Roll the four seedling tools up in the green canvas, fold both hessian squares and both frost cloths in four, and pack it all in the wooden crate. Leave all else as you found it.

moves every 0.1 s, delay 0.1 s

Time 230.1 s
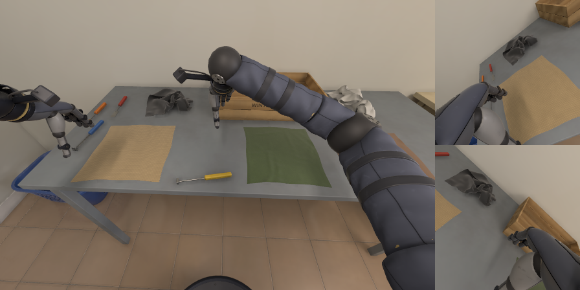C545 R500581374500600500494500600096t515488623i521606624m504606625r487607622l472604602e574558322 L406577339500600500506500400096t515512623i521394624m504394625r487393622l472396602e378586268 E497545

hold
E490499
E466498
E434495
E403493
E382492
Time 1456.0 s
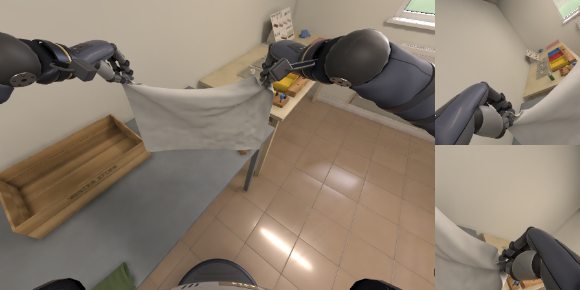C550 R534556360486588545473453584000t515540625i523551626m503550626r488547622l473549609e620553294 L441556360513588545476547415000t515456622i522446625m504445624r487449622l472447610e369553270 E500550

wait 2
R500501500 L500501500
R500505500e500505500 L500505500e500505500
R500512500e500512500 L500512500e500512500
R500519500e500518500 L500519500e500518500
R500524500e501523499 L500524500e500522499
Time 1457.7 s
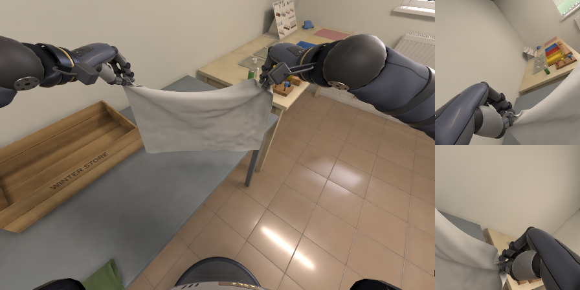C550 R534557360486588545473453584000t515540625i523551626m503550626r488547622l473549609e620553294 L441557360513588546476547415000t515456622i522446625m504445624r487449622l472447610e369553270 E500550

hold
L500499499
hold
hold
hold
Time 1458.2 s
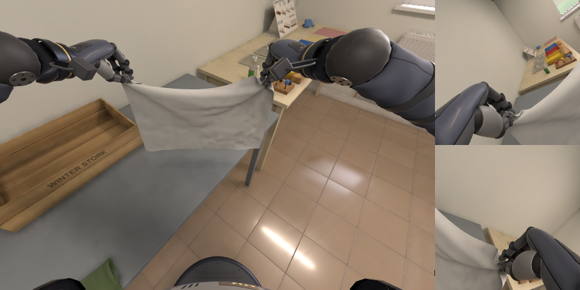C550 R534556360486588545473453584000t515540625i523551626m503550626r488547622l473549609e620553294 L441556360513588545476547415000t515456622i522446625m504445624r487449622l472447610e369553270 E500550

hold
R500500499
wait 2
R498499497501501500500 L497500509500499500500
R495499493502502501500 L494499519500498500500
R492499490503504501500 L492499527499498500500
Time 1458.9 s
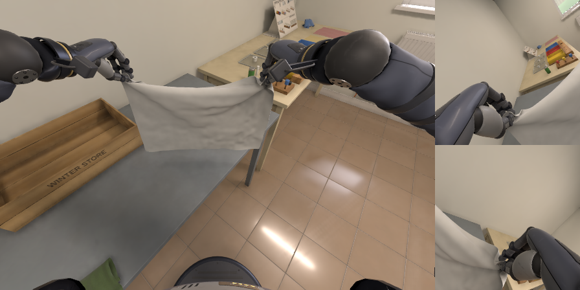C550 R533555359486588546474452584000t515540625i523551626m503550626r488547622l473549609e619553295 L440556363512588545477547415000t515456622i522446625m504445624r487449622l472447610e369553271 E500550

R490499487503505501500 L490498532499497500500
R487499485504504501500 L489498533499497500500
R486500484504504501500 L490499532500497501500
R485500484503504500500 L491499530500498501500
R484500484503504500500 L491500528500498500500
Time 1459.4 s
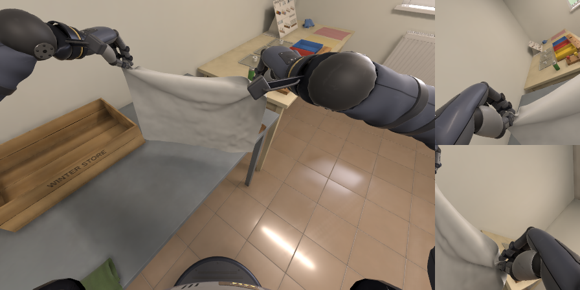C550 R526555351489584553483445582000t515540625i523551626m503550626r488547622l473549609e613553301 L434555381510589544481545413000t515456622i522446625m504445624r487449622l472447610e375555283 E500550

R481501484503505500500 L492500527500498500500
R478501484503505500500 L492500526500498500500e509498513
R476500484503504501500 L492500525500498500500e510496514
R475501484502504501500 L493500523t501490496
R475501484502504500500e462491521 L495501520500499500500
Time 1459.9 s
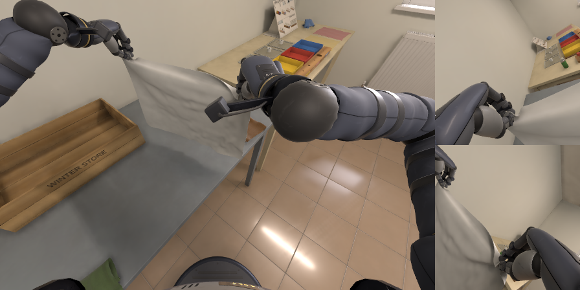C550 R514555342492580559491441580000t515540625i523551626m503550626r488547622l473549609e596552313 L430555396509590543483544412000t515455622i522446625m504445624r487449622l472447610e381554291 E500550

R476501486502503499500 L495501517
R481501489502502499500 L496501512
R487501492501502500500e479491507 L498500508
R494500496 L499499504500499501500
R499500498
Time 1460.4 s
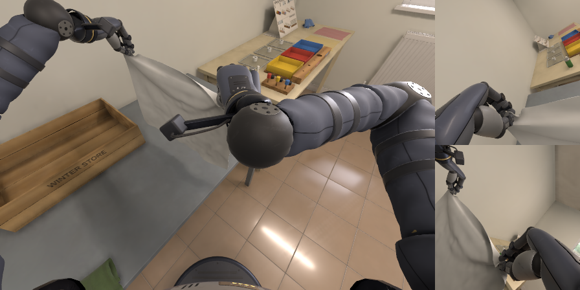C550 R505556337495579562494438578000t515540625i523551626m503550626r488547622l473549609e582547319 L428556402508590543484544411000t515455622i522446625m504445624r487449622l472447610e384554295 E500550

hold
hold
R500500500
hold
hold
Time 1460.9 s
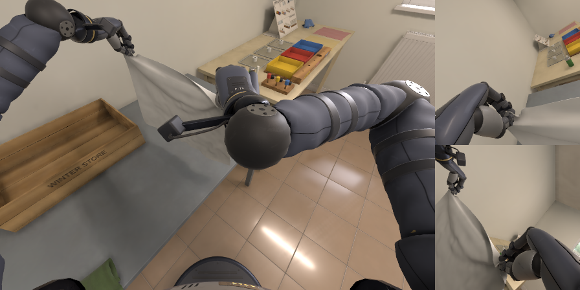C550 R505556337495579561494438579000t515540625i523551626m503550626r488547622l473549609e582548319 L428556402508590543484544411000t515455622i522446625m504445624r487449622l472447610e384554295 E500550

hold
hold
hold
hold
hold
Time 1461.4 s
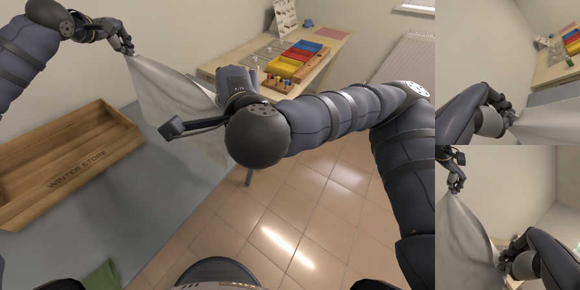C550 R505556337495579561494439579000t515540625i523551626m503550626r488547622l473549609e582548319 L428556402508590543484544411000t515455622i522446625m504445624r487449622l472447610e384554295 E500550

hold
hold
hold
hold
hold
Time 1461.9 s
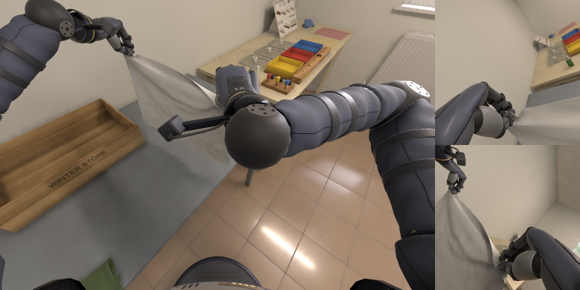C550 R505556337495579561494439579000t515540625i523551626m503550626r488547622l473549609e582548319 L428556402508590543484544411000t515455622i522446625m504445624r487449622l472447610e384554295 E500550

hold
hold
hold
hold
hold
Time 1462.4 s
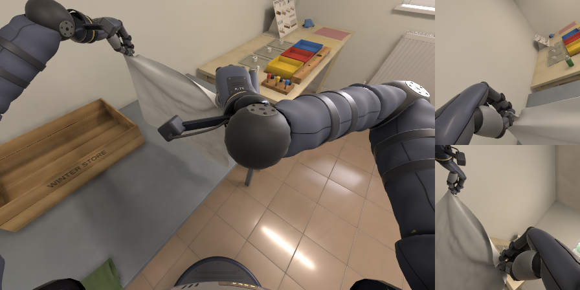C550 R505556337495579561494439579000t515540625i523551626m503550626r488547622l473549609e582548319 L428556402508590543484544411000t515455622i522446625m504445624r487449622l472447610e384554295 E500550

hold
hold
hold
hold
hold
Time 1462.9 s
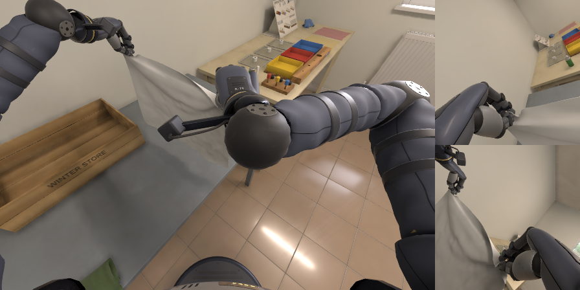C550 R505556337495579561494439579000t515540625i523551626m503550626r488547622l473549609e582548319 L428556402508590543484544411000t515455622i522446625m504445624r487449622l472447610e384554295 E500550

hold
hold
hold
hold
hold
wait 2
